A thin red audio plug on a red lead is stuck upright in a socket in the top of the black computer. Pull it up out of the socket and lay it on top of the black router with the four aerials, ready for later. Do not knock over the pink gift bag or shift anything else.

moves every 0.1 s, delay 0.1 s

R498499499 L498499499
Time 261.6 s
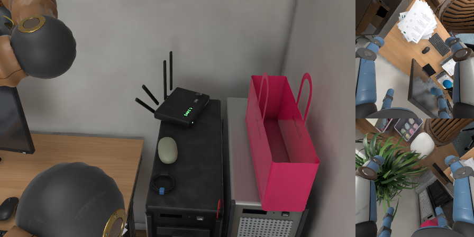C538 R477635296500600500507500600195t500390679i609500679m500609679r391500679e426577205 L380636481500600500493500400196t500610679i610500679m500390679r390500679e437578396

Li503500499r497500499
Li513500495r487500495
Li523500489r477500489
Li529500483r471500483
Li523500484r477500484
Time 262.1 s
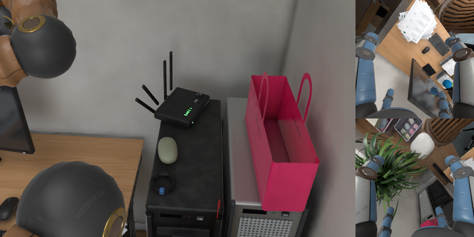C538 R477634296500600500507500600195t500390679i609500679m500609679r391500679e426577205 L380636481500600500493500400196t500610679i627500672m500390679r373500672e437578396

Li513500490r487500490
Li506500495r494500495
Li505500496r495500496
Li503500497m500501500r497500497
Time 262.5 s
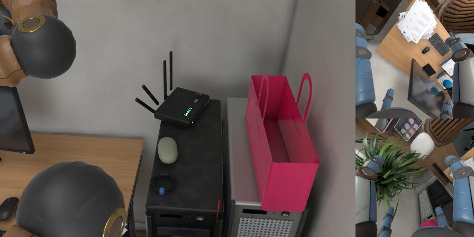C538 R477634296500600500507500600195t500390679i609500679m500609679r391500679e426577205 L380636481500600500493500400196t500610679i644500659m500390679r356500659e437578396

L501500497t500494500i501500499m500506500r499500499
L505501495500500499500t500488500m500512500
L512504492501499498500t500488500m500512500
L519507488501498497500t500491500m500511500
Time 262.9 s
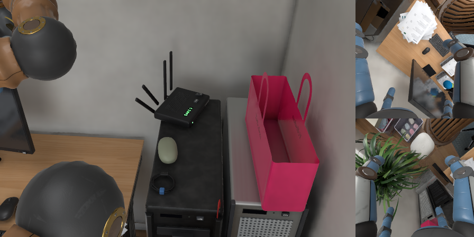C538 R477634296500600500507500600195t500390679i609500679m500609679r391500679e426577205 L382637480501600500493500400182t500601679i646500658m500400679r354500657e437578395

L528510483501497496500t500494500m500511500
L535513479502496495500t500496500m500511500e508508464
L539515476502496494500t500495500m500511500e508508458
L540515474502495493500t500493500m500511500e507509455
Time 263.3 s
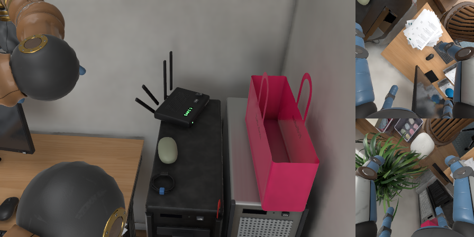C538 R477635296500600500507500600195t500390679i609500679m500609679r391500679e426577205 L397642473507600503499503400160t500592679i646500658m500413679r354500658e441581384

L540515474502495492500t500492500m500511500e505510456
L540514474503494492500t500492500m500512500e503511453
L540514473503494491500t500492500m500512500e501510451
L540515473503494491500t500492500m500512500e499511451
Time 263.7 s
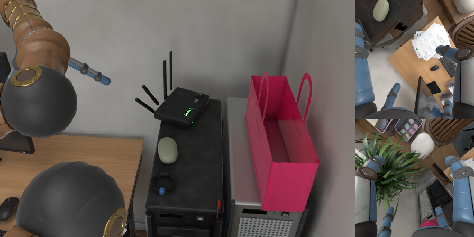C538 R477634296500600500507500600195t500390679i609500679m500609679r391500679e426577205 L416649463517598508508506401137t500583679i646500658m500427679r354500658e443585365

L540515473503494491500t500492500m500512500e496510453
L540515472503494490500t500492500m500512500
L540515472503493490500t500492500m500512500
L540515472503493490500t500489500m500512500
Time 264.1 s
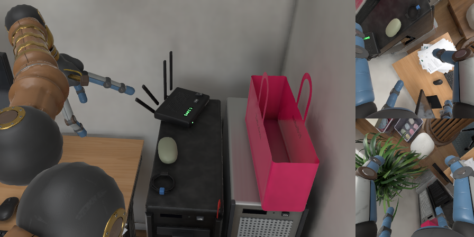C538 R477635296500600500507500600195t500390679i609500679m500609679r391500679e426577205 L435656452529595514519509402112t500572679i646500658m500441679r354500658e442589345

L540515473503493489500t500488500m500513500e487511452
L540515473504493489500t500488500m500513500e484511452
L540515473504493489500t500487500m500513500
L540515473504493489500t500487500m500513500
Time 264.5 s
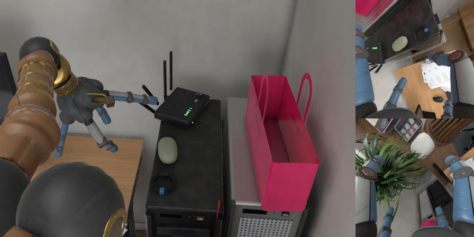C538 R477634296500600500507500600195t500390679i609500679m500609679r391500679e426577205 L454663441540589523531510406083t500558679i646500658m500456679r354500658e437594324

L540515474504492489500t500487500m500513500
Re502503503 L541516474504492489500t500487500m500513500e478519461
L542517475504493489500t500487499m500514499e478519466
L542517476504493489500t500487499m500512499e478520468
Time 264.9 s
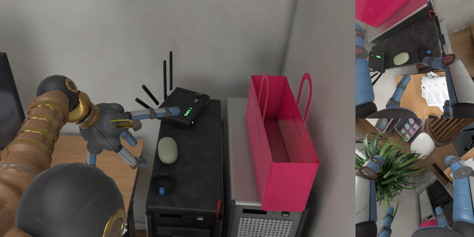C538 R477634295500600500507500600195t500390679i609500679m500609679r391500679e426577205 L473670430550580533544509411051t500541679i646500658m500471680r354500658e428602306

L542517477504492489500t500487499m500507499e479521473
L543517478504492489500t500489500m500504500e481522478
L544518480504493489500t500489500e484522483
L544519481504493489500t500498498i499500501m500507497r501500501
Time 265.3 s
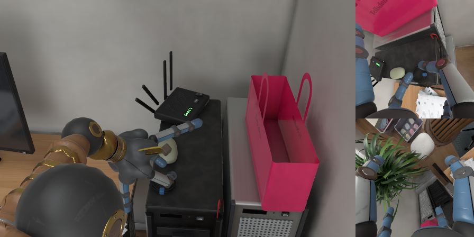C538 R477634295500600500507500600195t500390679i609500679m500609679r391500679e426577205 L492678421558570543556505417026t500525679i646500658m500480679r354500658e420609294

L543519484504493490500t500489494i496500503m500520489r504500503
L542518487504494491500t500497500i500500499m500499500r500500499
L538516492503495493500t500494499i499500501m500506497r501500501
L533514496502497495500t500490495i494500505m500512492r506500505
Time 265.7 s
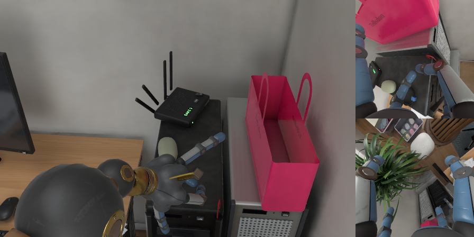C538 R477634295500600500507500600195t500390679i609500679m500609679r391500679e426577205 L511686415561559552564501423009t500517676i643500659m500489675r357500659e416617291

L526512499502498496500t500502502i502500499m500493503r498500499
L520509501t500502501i501500499m500496502r499500499
L514505502t500503502i494500504r506500504
L509503502t500503502i502500498m500493504r498500498
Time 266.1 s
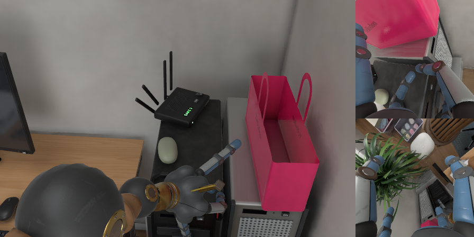C538 R477635295500600500507500600195t500390679i609500679m500609679r391500679e426577205 L522690414562556555567500425009t500516676i643500660m500488675r357500660e418620295

Li505500496m500493504r495500496
L500500501t500502502i506500495r494500495
Li505500496r495500496
Li503500497r497500497
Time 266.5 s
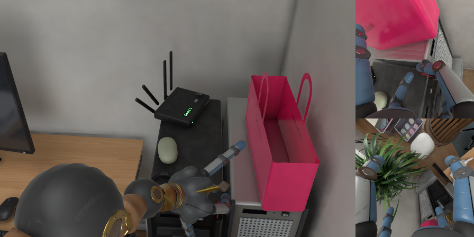C538 R477634295500600500507500600195t500390679i609500679m500609679r391500679e426577205 L524691414562555555566500425017t500519679i643500660m500482679r357500660e420620296

hold
Li502500498r498500498
Li504500497
L497499501r496500496
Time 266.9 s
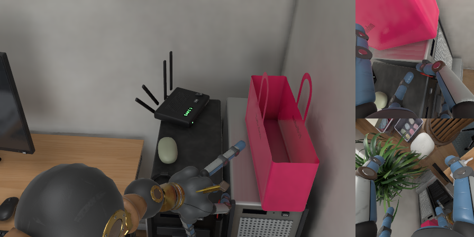C538 R477634295500600500507500600195t500390679i609500679m500609679r391500679e426577205 L524691415562555555566500425018t500519679i643500660m500482679r357500660e420620296

Li502500498
L498499501
hold
Lr496500496
L499501500
L499505499
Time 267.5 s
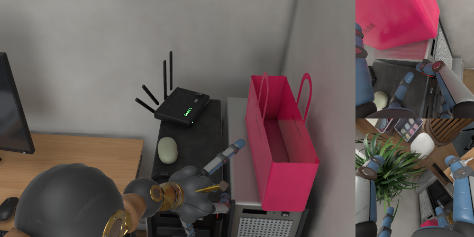C538 R477634295500600500507500600195t500390679i609500679m500609679r391500679e426577205 L524691415562555555566500425018t500519679i646500657m500482679r357500660e420620296

L499511499
L499515499
L499516499
L499515499
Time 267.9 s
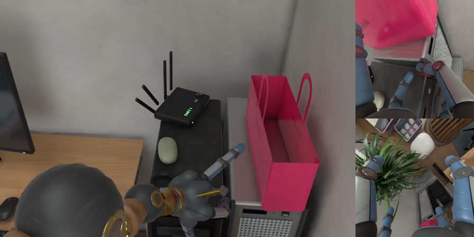C538 R477634295500600500507500600195t500390679i609500679m500609679r391500679e426577205 L524695414562555555566500425018t500519679i646500657m500482679r357500660e419623297

L499514500
L499510500
L498506500
L498503501
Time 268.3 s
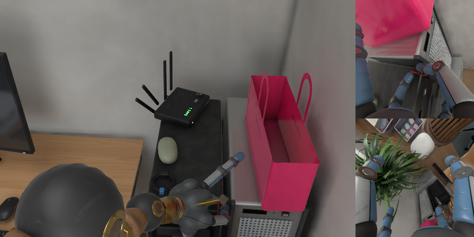C538 R477634295500600500507500600195t500390679i609500679m500609679r391500679e426577205 L525701414562555555566500425018t500519679i646500657m500482679r357500660e419628298

hold
hold
Lt500497500m500503500r497500497
Lt500495500m500505500
Lt500495500m500505500
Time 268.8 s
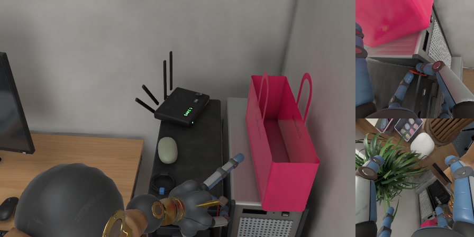C538 R477634295500600500507500600195t500390679i609500679m500609679r391500679e426577205 L525702414562555555566500425017t500518679i646500657m500482679r357500660e418629298

Lt500495500m500506500r497500497
Lt500495500m500506500
Lt500495500m500506500
Lt500499499m500502499
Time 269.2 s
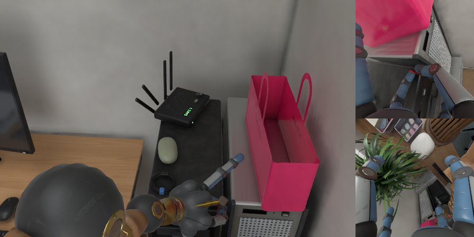C538 R477634295500600500507500600195t500390679i609500679m500609679r391500679e426577205 L525702414562555555566500425005t500512679i646500657m500488680r358500661e418629298

Lt500492495i497500503m500512493r498500498
Lt500485492i493500506m500521487r501500501
Lt500482490i493500506m500526484r505500504
Li492500506m500525484r507500505
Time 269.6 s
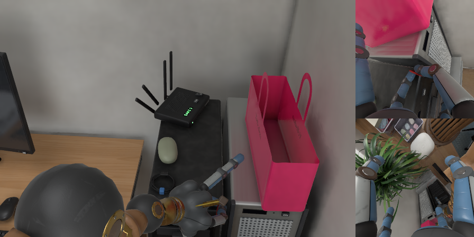C538 R477634295500600500507500600195t500390679i609500679m500609679r391500679e426577205 L525702414562555555566500425002t500511679i644500660m500490679r360500663e418629298

Li492500506r508500506
Li492500506r508500505
Li492500505r508500505
Li492500505
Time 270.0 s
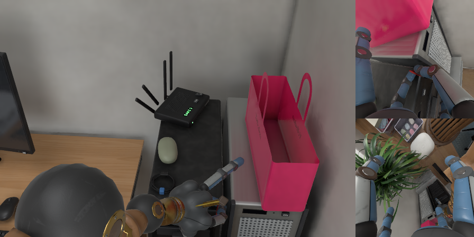C538 R477634295500600500507500600195t500390679i609500679m500609679r391500679e426577205 L525702414562555555566500425001t500510679i634500667m500490680r368500669e418629298

Li492500505r507500504
L498498500i492500505r506500503
L498496500
L498494501i496500502r504500502
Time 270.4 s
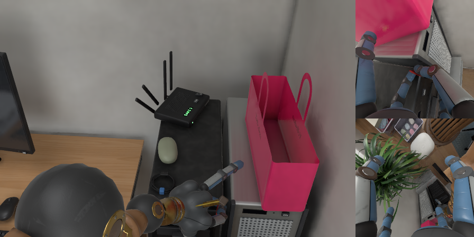C538 R477634295500600500507500600195t500390679i609500679m500609679r391500679e426577205 L525702414562555555566500425001t500510679i624500673m500490680r377500674e418629298

L498491500r505500502
R498499500 L498490499
L499489500i498500501r504500501
L499486500t500488493i497500501m500518489r503500501
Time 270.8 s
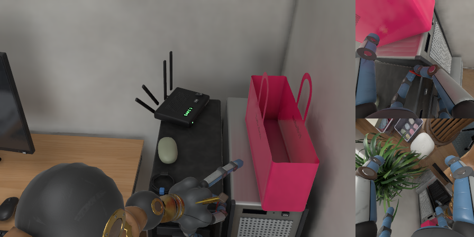C538 R477634295500600500507500600195t500390679i609500679m500609679r391500679e426577205 L524699414562555555566500425001t500510679i620500675m500490680r382500676e419626297

L499485500t500492496m500513493
L498485500i498500501
L498486501i498500501
L499491501t500491495
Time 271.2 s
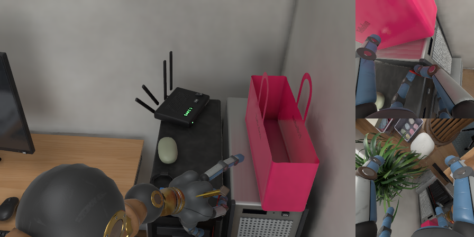C538 R477635295500600500507500600195t500390679i609500679m500609679r391500679e426577205 L525693414562555555566500425002t500511680i617500677m500490680r385500677e419621296

hold
hold
hold
hold
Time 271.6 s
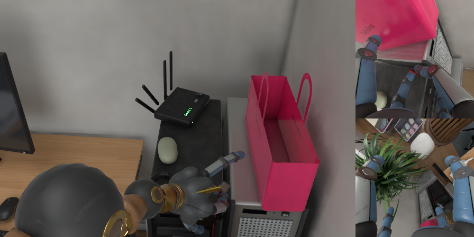C538 R477634295500600500507500600195t500390679i609500679m500609679r391500679e426577205 L525691414562555555566500425002t500511680i616500677m500490680r385500677e420619296

L498498500
L497494499499500501500
L495488499498500502500
L491478505496498504500t500490495m500514492r499500500
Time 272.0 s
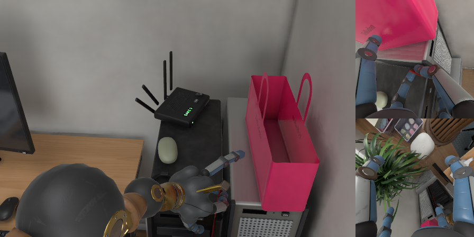C538 R477635295500600500507500600195t500390679i609500679m500609679r391500679e426577205 L524689413562557554566500425002t500511680i616500677m500490680r385500677e420618296

L489471512494497506500
L488470526492496508500t500489493m500517490e523434532
L487476539490496511500t500487492m500519488e527438548
L488483548489495511500t500486492m500521487
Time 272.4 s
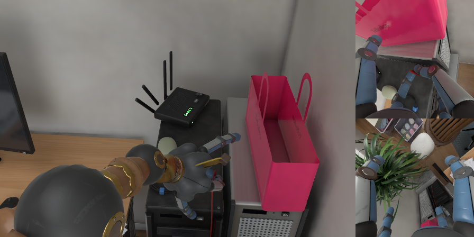C538 R477635295500600500507500600195t500390679i609500679m500609679r391500679e426577205 L520680418555565552569499427002t500510680i616500677m500489680r384500677e425596302

L490488551489495510500t500485491m500523485
L490493552490496510500t500483490m500525484
L490496551491496510500e520494557
L490498550491496509500
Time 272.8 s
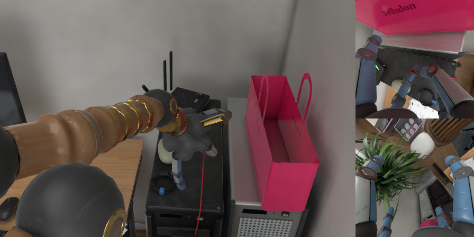C538 R477635296500600500507500600195t500390679i609500679m500609679r391500679e426577205 L515675442539581543574500433001t500510679i616500677m500490680r384500677e435579326

L490499550491496508500
L490501550492497508500e514515558
L491502549492497507500t500488493i499500500m500519489r501500500e511515561
L491503549492497507500t500492496m500513493e507517563
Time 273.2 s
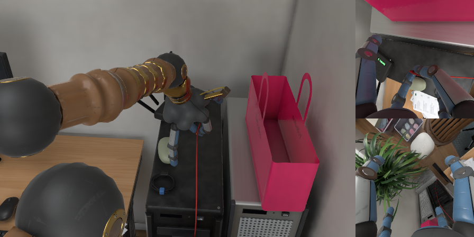C538 R477634296500600500507500600195t500390679i609500679m500609679r391500679e426577205 L511676461527589535577501436000t500510679i616500677m500490680r384500677e441580350

L491504549493497507500e504520566
L491505549494497506500e500522567
L490506548494498505500t500490494m500515491e495523568
L489506547495498504500i501500500r499500500e491525568
